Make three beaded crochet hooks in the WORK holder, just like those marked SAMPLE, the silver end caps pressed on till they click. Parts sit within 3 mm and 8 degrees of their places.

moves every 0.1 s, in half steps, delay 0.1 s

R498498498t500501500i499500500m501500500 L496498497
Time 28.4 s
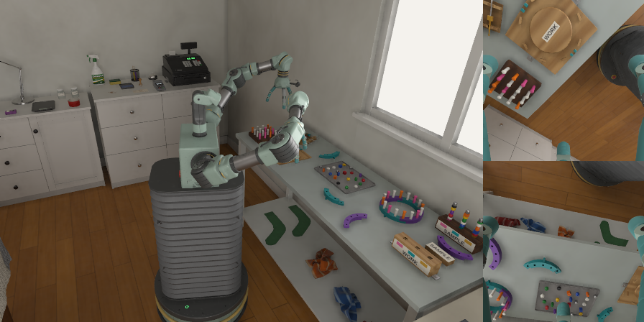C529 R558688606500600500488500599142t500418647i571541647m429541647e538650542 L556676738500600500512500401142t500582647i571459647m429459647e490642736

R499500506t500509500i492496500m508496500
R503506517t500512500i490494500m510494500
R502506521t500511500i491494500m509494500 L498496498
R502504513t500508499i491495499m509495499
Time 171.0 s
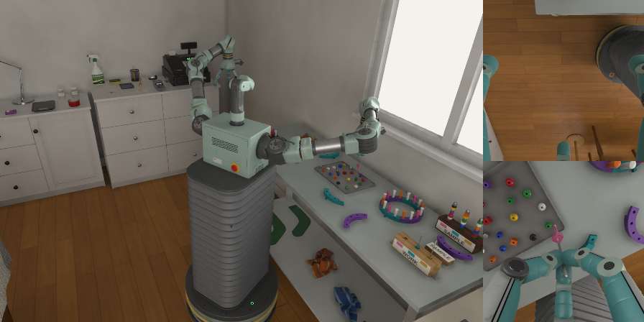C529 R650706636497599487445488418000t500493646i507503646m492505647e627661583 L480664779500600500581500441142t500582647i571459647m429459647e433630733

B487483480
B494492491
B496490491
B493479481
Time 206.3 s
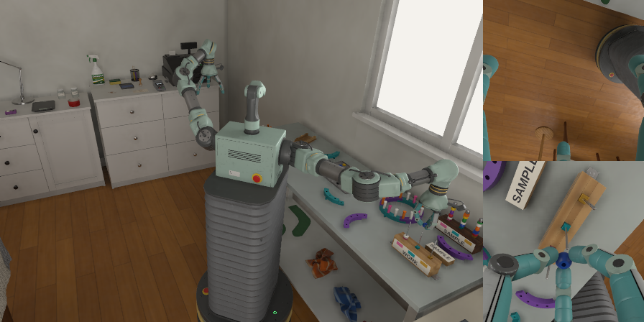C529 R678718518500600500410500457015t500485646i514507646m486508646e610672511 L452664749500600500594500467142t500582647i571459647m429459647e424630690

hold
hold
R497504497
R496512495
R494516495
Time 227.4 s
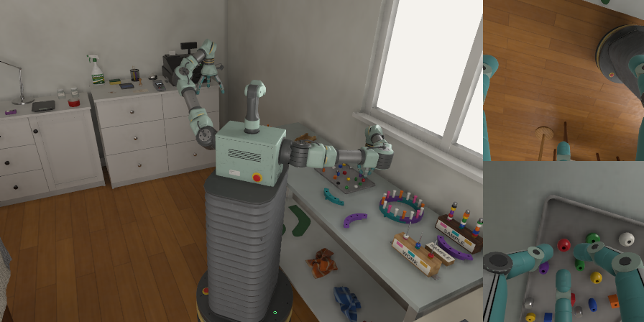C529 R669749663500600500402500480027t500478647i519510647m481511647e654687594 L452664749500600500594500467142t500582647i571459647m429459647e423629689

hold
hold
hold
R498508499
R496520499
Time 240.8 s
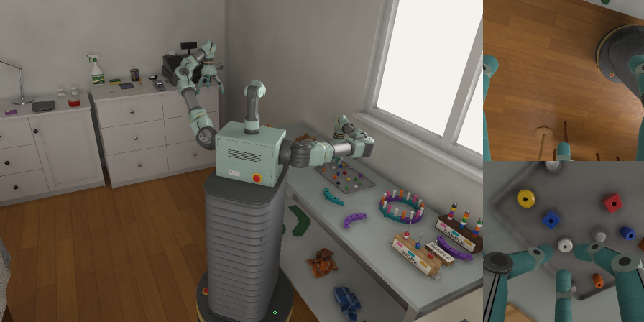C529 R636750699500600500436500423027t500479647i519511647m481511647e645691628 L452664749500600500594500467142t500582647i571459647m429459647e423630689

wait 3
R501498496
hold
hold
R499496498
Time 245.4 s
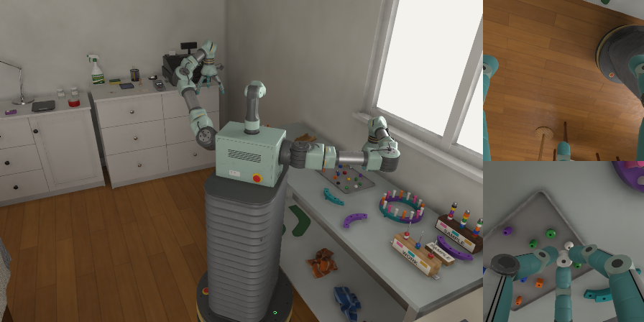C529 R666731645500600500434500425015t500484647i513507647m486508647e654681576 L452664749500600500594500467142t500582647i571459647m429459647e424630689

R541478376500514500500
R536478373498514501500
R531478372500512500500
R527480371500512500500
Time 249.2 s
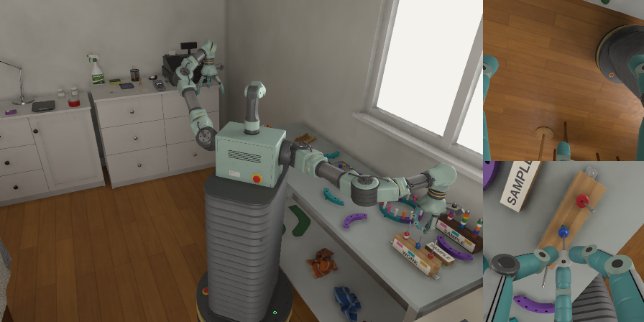C529 R678722518500600500409500458015t500485647i513508647m486508647e609676510 L452664749500600500594500467142t500582647i571459647m429459647e424630689

R496502499
hold
hold
R498514499
R499534498
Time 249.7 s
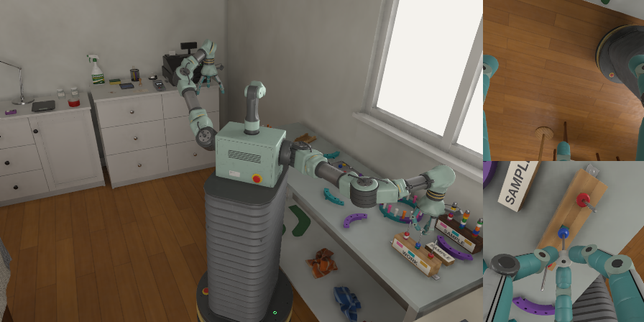C529 R677724518500600500409500458015t500485647i513507647m486508647e609677509 L452664749500600500594500467142t500582647i571459647m429459647e424630689

R499556498
R499566498e498554499 Le501500502
R499560498i496498498m504497498
R498546499
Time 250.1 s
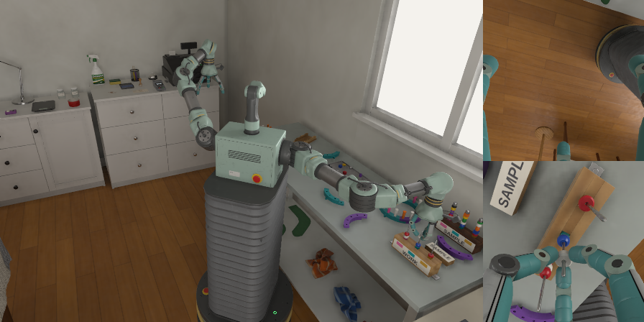C529 R678732518500600500409500458015t500485647i513507647m486508647e609683509 L452664749500600500594500467142t500582647i571459647m429459647e424630689

R498524499
hold
R498500499
hold
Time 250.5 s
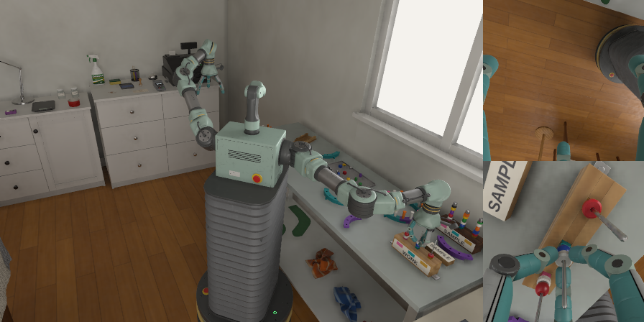C529 R678738518500600500409500458015t500485647i513507647m486508647e609688509 L452664749500600500594500467142t500582647i571459647m429459647e424630690

hold
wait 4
R499500498t500501499i498499499m502499499
Rt500501500i499500500m501500500
Rt500499500i501501500m499501500
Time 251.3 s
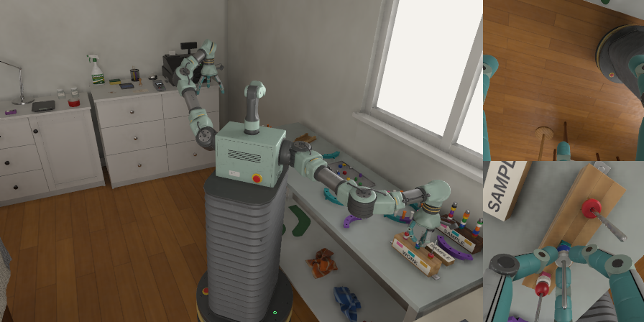C529 R678739518500600500409500458016t500484647i514508647m486508647e609688509 L452664749500600500594500467142t500582647i571459647m429459647e424630689

R498498499t500497500i503501500m497501500
Rt500496500i504502500m496502500
Rt500495500i504503500m496502500
Rt500497500i503502500m498502500
hold
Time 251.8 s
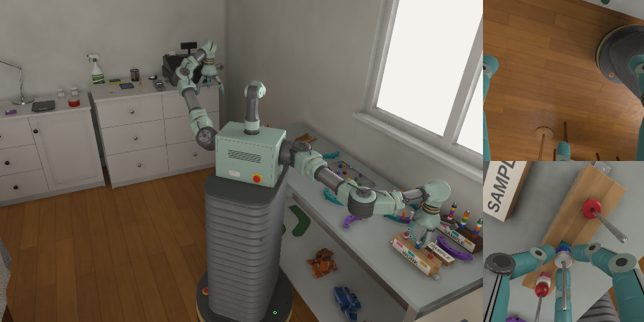C529 R678739518500600500409500458024t500480647i517510647m482510647e609688509 L452664749500600500594500467142t500582647i571459647m429459647e424630689

hold
hold
R498488499
R498470499
R498442499
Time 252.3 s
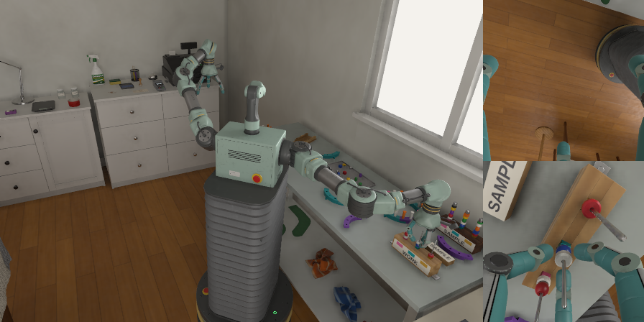C529 R678738518500600500409500458027t500479647i519511647m481511647e609688509 L452664749500600500594500467142t500582647i571459647m429459647e424630689

R499412498
R500400515e510438507
R503406545
R505430580502496499500
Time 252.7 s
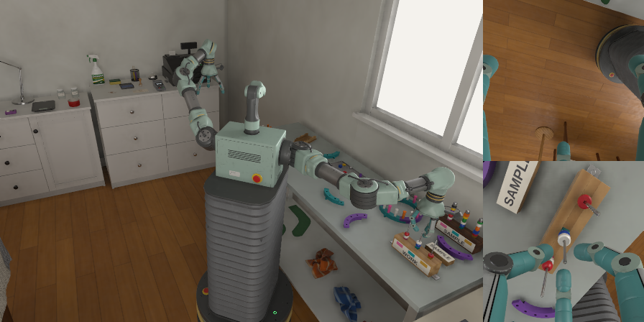C529 R678724519500600500409500458027t500479647i519511647m481511647e609679509 L452664749500600500594500467142t500582647i571459647m429459647e424630689

R508460606500488500500
R509486622500484500500e544504529
R511500630500482500500
R511508630502484499500
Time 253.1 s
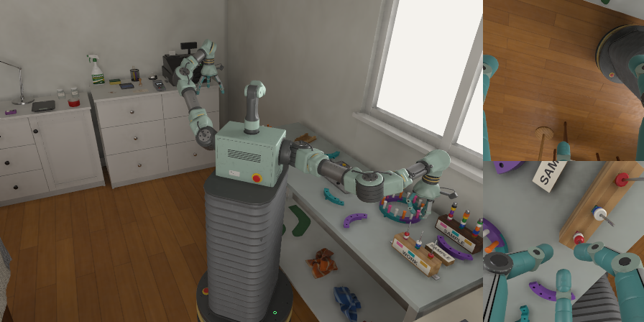C529 R680717538500600500412500452027t500479647i519511647m481511647e615674513 L452664749500600500594500467142t500582647i571459647m429459647e424630690

R510510628502486499500
R508512629502486499500e561520551
R509512631500486500500e563520559
R509512631500486500500e565516566
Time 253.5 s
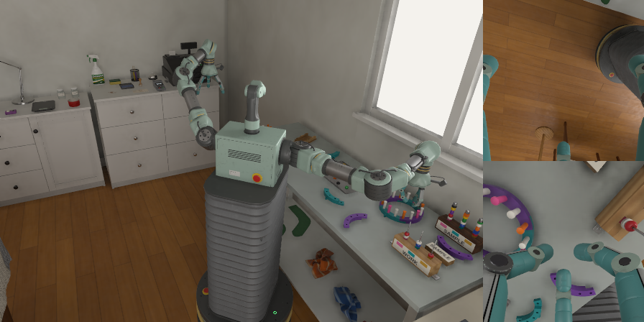C529 R682720561500600500417500444027t500479647i519511647m481511647e624677521 L452664749500600500594500467142t500582647i571459647m429459647e424630689

R507512629500486500500e564516571
R505512630502486499500
R500512629502486499500
R496512630502486499500
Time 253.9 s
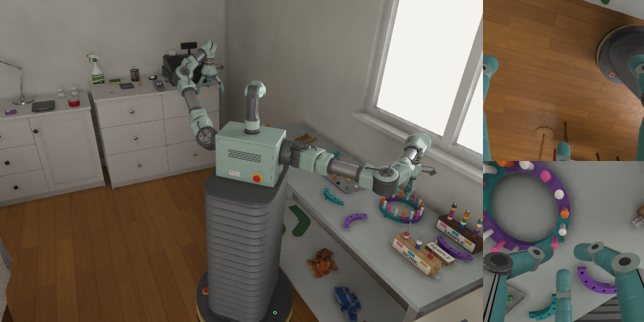C529 R684722584500600500422500437027t500479647i519511647m481511647e636680533 L453664749500600500594500467142t500582647i571459647m429459647e424630689

R492512629500486500500
R488512629500486500500
R483514628500486500500
R479514629501486498500
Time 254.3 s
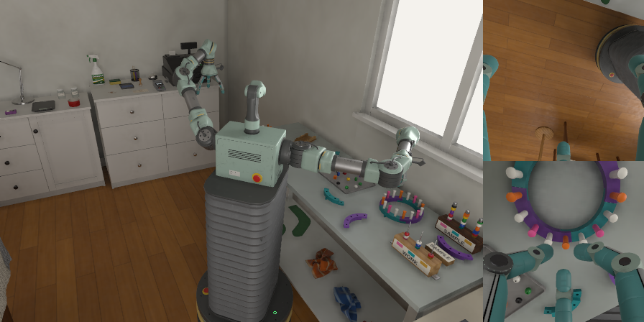C529 R682725610500600500428500430027t500479647i519511647m481511647e647680551 L452664749500600500594500467142t500582647i571459647m429459647e424630689

R475514628501484498500
R470512625502484499500
R466512625502484499500
R459514624500486500500
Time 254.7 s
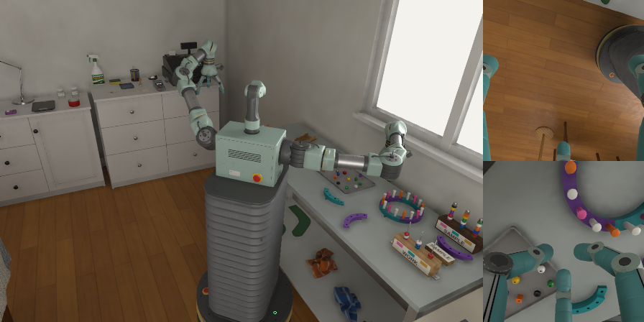C529 R678728630500600500434500424027t500479647i519511647m481511647e651681564 L452664749500600500594500467142t500582647i571459647m429459647e424630689

R455514624500486500500
R450514621500484500500
R447514618502484499500e504504605 Le507502504
R442514615502484499500
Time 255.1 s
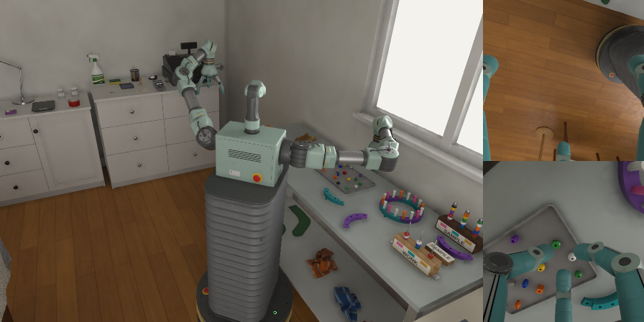C529 R671731653500600500442500419027t500479647i519511647m481511647e654683582 L452664749500600500594500467142t500582647i571459647m429459647e424629689

R440514615502486499500
R438514614502484499500
R438518614500484500500
R439522614500482500500
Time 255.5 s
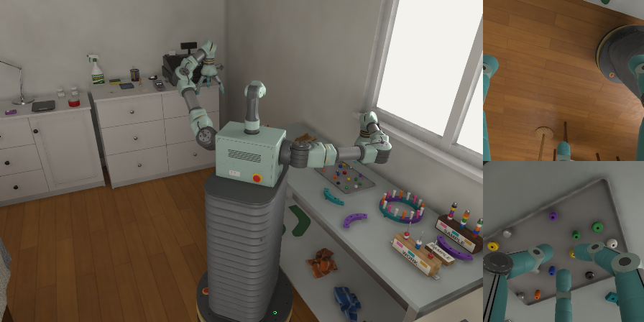C529 R661734673500600500450500414027t500479647i519511647m481511647e654684601 L452664749500600500594500467142t500582647i571459647m429459647e424630689

R439528612500480500500
R444536606502482499500
R448548594502488499500
R461552572
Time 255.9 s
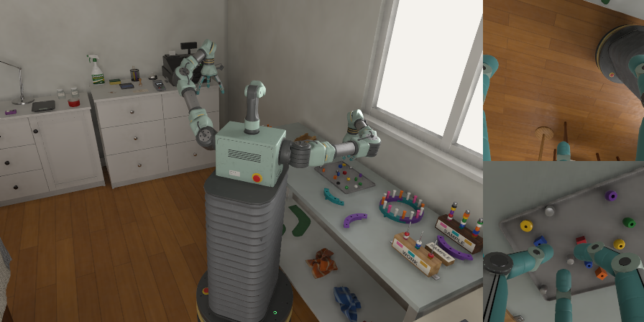C529 R649742695500600500460500408027t500479647i519511647m481511647e647687625 L452664749500600500594500467142t500582647i571459647m429459647e424630689

R475550543
R489536518
hold
R499504498
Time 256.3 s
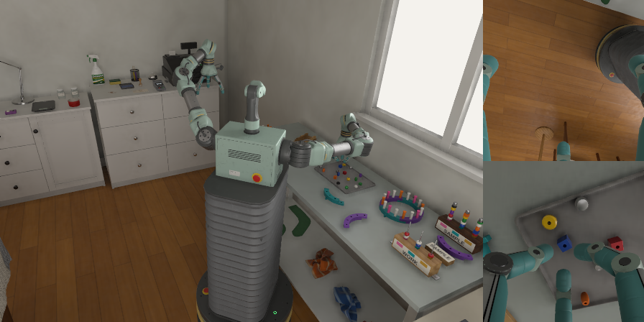C529 R646749701500600500461500408027t500479647i519511647m481511647e644691630 L452664749500600500594500467142t500582647i571459647m429459647e423630689

R499498498
hold
hold
R498510499500498500500
R497524497
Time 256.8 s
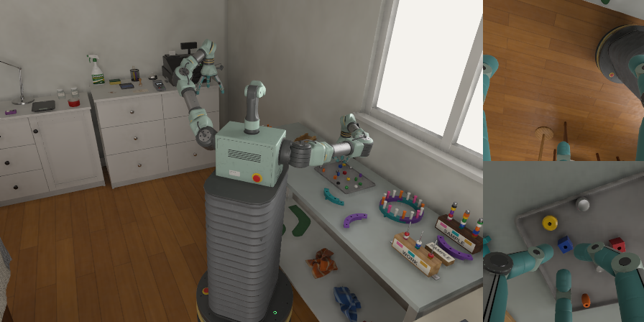C529 R646749701500600501461500408027t500479647i519511647m481511647e644691630 L452664749500600500594500467142t500582647i571459647m429459647e423630689

R497536497
R497540497
R499534498
R499526498
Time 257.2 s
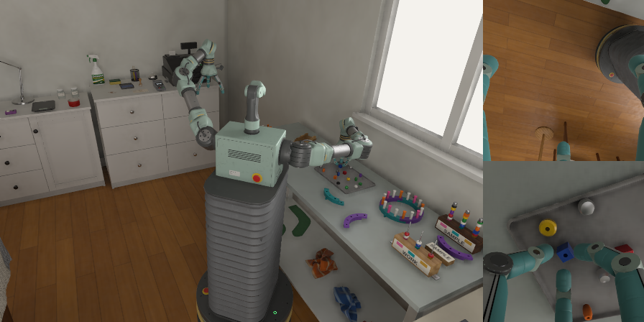C529 R646756701500600500462500408027t500479647i519511647m481511647e644694630 L452664749500600500594500467142t500582647i571459647m429459647e423630689

R499514498
hold
hold
hold
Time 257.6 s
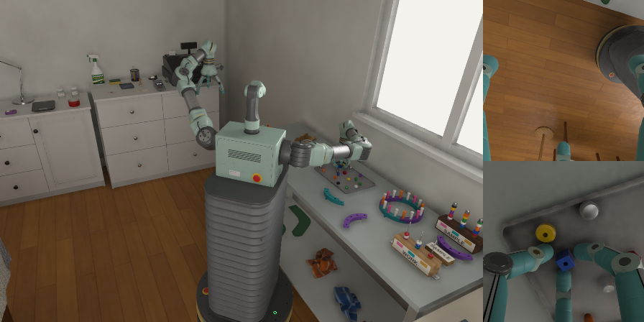C529 R646759701500600500462500408027t500479647i519511647m481511647e643697630 L452664749500600500594500467142t500582647i571459647m429459647e424630689

hold
hold
R499496498
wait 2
R499496498t500505500i495497500m505497500
hold
Rt500506500i495497500m505497500
Rt500505500i494497500m506497500
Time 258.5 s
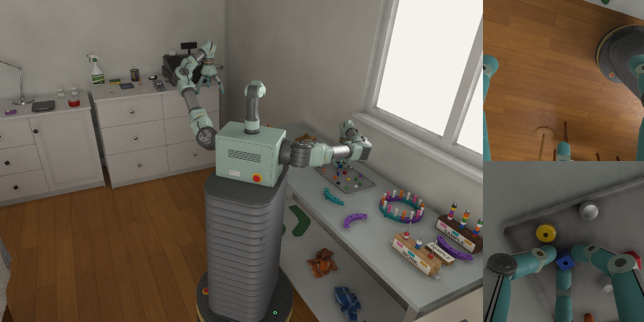C529 R646758701500600500462500408018t500483647i515509647m485509647e643696630 L452664749500600500594500467142t500582647i571459647m429459647e424630689

Rt500502499i497498498m503498498
Rt500503498i494497497m506496497
R499488498
R499470498i495498497m505497497
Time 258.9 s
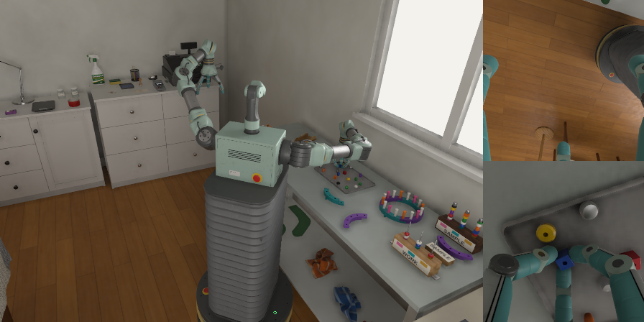C529 R646758701500600500462500408016t500484647i514508647m486508647e643696630 L452664749500600500594500467142t500582647i571459647m429459647e424630689

R503442489
R509416474
R521406452500506500500i496497498
R535416427500514500500
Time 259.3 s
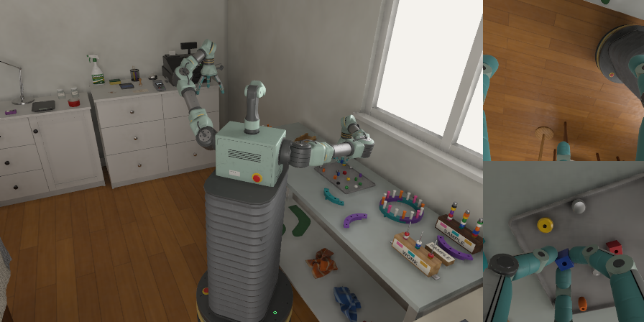C529 R648746698500600501461501408016t500484647i513508646m486508647e646689626 L452664749500600500594500467142t500582647i571459647m429459647e424630689

R546436407498526501500
R554452393498536501500
R558464385500540500500
R561470382500540500500
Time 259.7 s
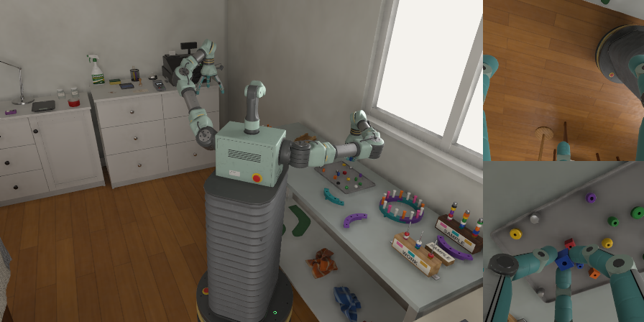C529 R657737680500600500444500417016t500484647i514508646m486508647e652685610 L452664749500600500594500467142t500582647i571459647m429459647e424630689

R561476380500538500500
R560478378498536501500
R558478377498536501500
R556478377500534500500
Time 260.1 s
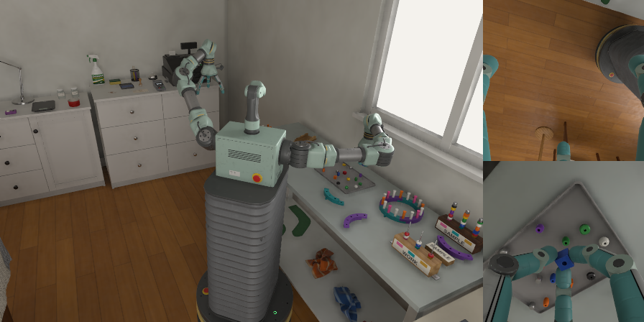C529 R666733662500600500429500430016t500484647i514508646m486508647e654684595 L452664749500600500594500467142t500582647i571459647m429459647e424630689

R556478377500534500500
R551478375500534500500
R546478374500536500500
R542478373500536500500
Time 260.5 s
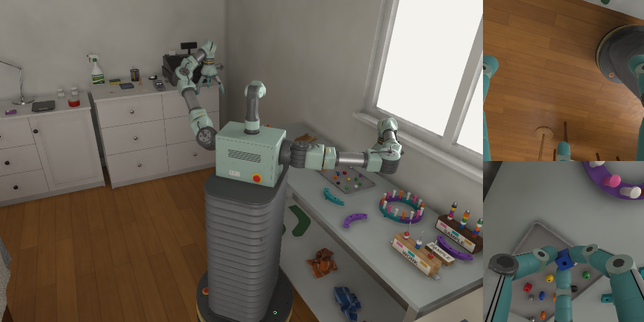C529 R676730640500600500416500447016t500484647i514508646m486508647e654682576 L452664749500600500594500467142t500582647i571459647m429459647e424630689

R537480370500536500500
R535480369498534501500t500504498i497498499m504497498
R530478368498534499500
R526478367498534501500
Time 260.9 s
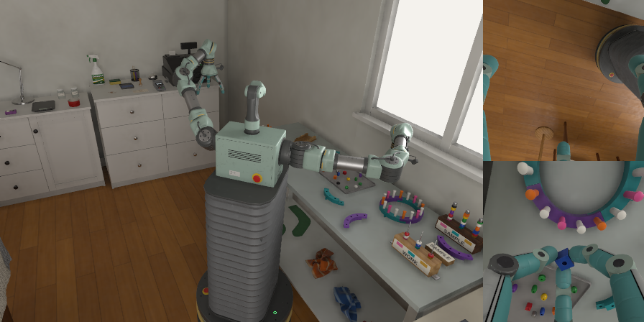C529 R683727617500600501406500466016t500484647i514508647m486508647e650681559 L452664749500600500594500467142t500582647i571459647m429459647e424630689

R521478365500534500500
R515480364500534500500
R511480366499534498500e457496425
R509480366499532498500e455496430
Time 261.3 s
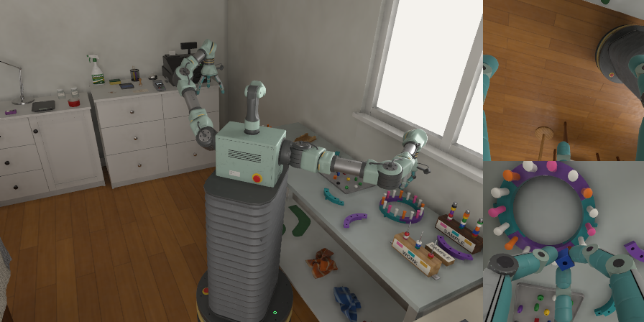C529 R687724594500600500401500487016t500484646i514508647m486508647e643680544 L452664749500600500594500467142t500582647i571459647m429459647e424630689

R504480365500532500500e454496434
R500480365498532501500e453490439
R496478364498532501500e452488443
R494480364500532500500
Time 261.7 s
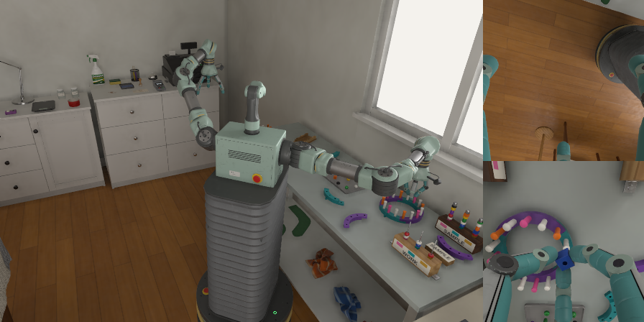C529 R689720570500600500400500506016t500484646i514508647m486508647e634679531 L452664749500600500594500467142t500582647i571459647m429459647e424630689

R491480363500532500500
R492480365500532500500
R490480365500532500500
R490482365500532500500e464486469
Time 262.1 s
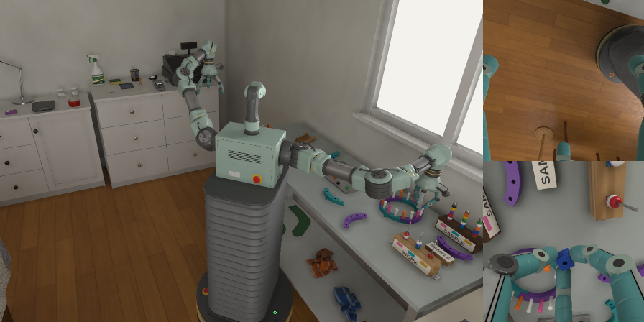C529 R688717546500600501403500526016t500484646i514508647m486508647e625676522 L452664749500600500594500467142t500582647i571459647m429459647e425630689

R489482364498534499500e465488473
R489484364498536499500e475488480
R491490369500536500500
R491496378500530500500
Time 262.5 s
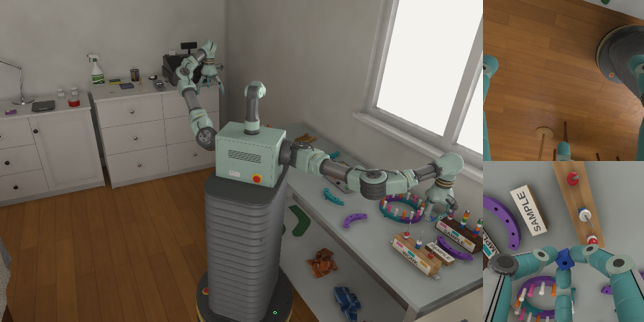C529 R686715522500600500411500546016t500484646i514508647m486508647e619673516 L452664749500600500594500467142t500582647i571459647m429459647e424630689

R492504400500522500500
R493512427
R495514456
hold
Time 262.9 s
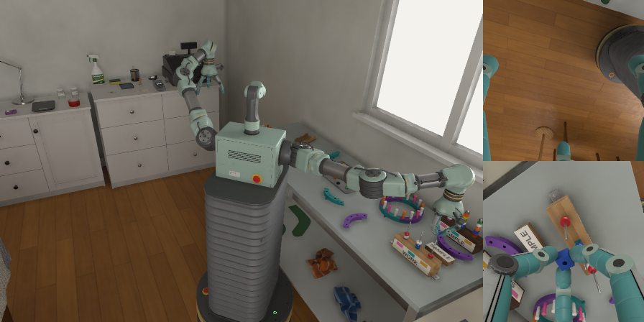C529 R685717505500600501418499557016t500484646i514508647m486508647e618672516 L452664749500600500594500467142t500582647i571459647m429459647e425630689

hold
hold
hold
hold
hold
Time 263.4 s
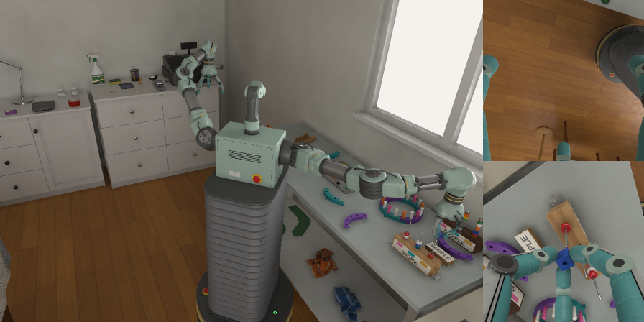C529 R685717504500600500417500556016t500484646i514508647m486508647e618672516 L452664749500600500594500467142t500582647i571459647m429459647e425630689

R496498499
hold
Ri496497498
hold
hold
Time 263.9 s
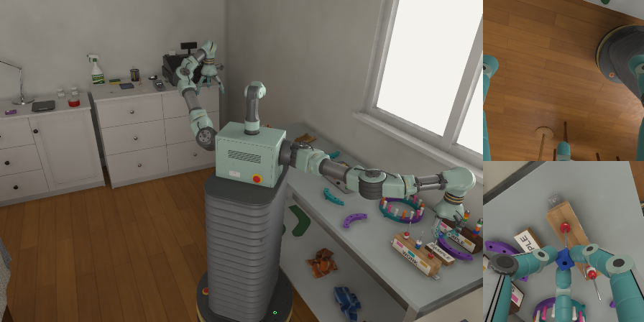C529 R685717504500600500417500556016t500484646i514508647m486508647e617672515 L452664749500600500594500467142t500582647i571459647m429459647e425630689

R498508499
R495520497
R496524499
R496520501498498499500
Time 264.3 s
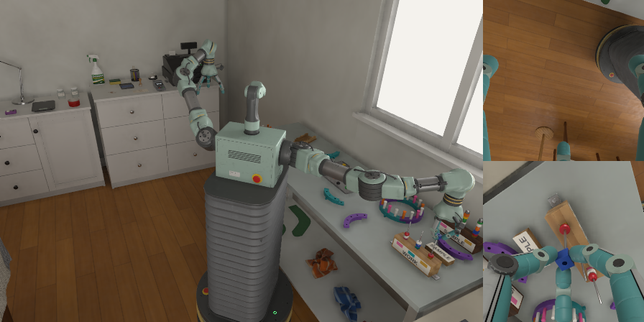C529 R685720504500600500417500556016t500484646i514508647m486508647e617674515 L452664749500600500594500467142t500582647i571459647m429459647e425630689

R497516503
R497514503
hold
R498502501
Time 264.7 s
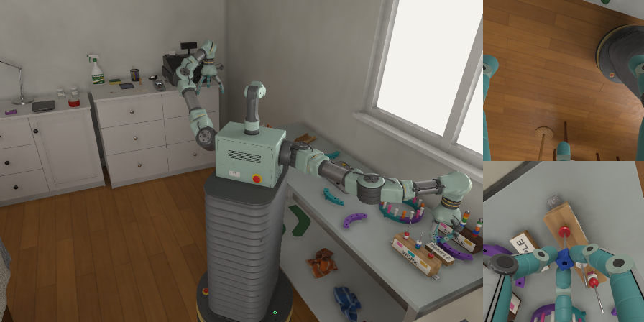C529 R685723505500600499417501556016t500484646i514508647m486508647e616677514 L452664749500600500594500467142t500582647i571459647m429459647e425630689

hold
R498498499
hold
R498500499
R498516499
R498536499e501534498
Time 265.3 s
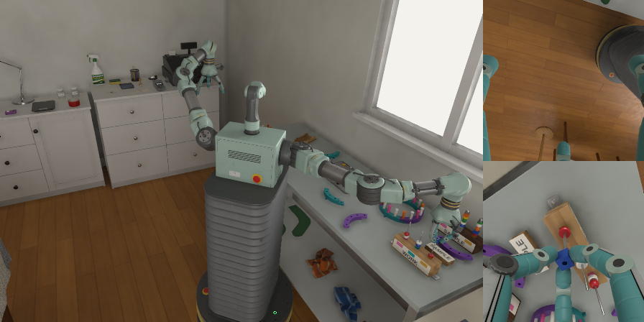C529 R685724505500600499417501556016t500484646i514508647m486508647e616677514 L452664749500600500594500467142t500582647i571459647m429459647e425630689

R497560497
R499574496
R499568496e499536498
R498550499
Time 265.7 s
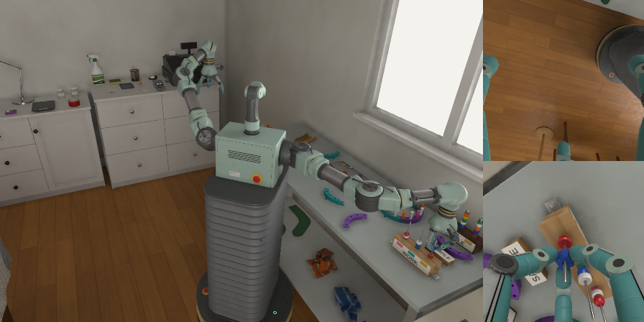C529 R685735504500600499417501556016t500484646i514508647m486508647e616684513 L452664749500600500594500467142t500582647i571459647m429459647e425630689

R496526499
hold
hold
Ri495498498
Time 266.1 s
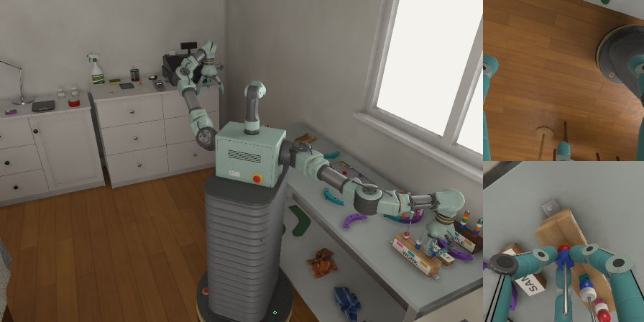C529 R685740504501600499417501556016t500484646i514507647m486508647e615687513 L452664749500600500594500467142t500582647i571459647m429459647e424630689

hold
R499498498t500503499i496499499m503498499
Rt500501500i499499500m501499500
Rt500499500i501500500m499500500
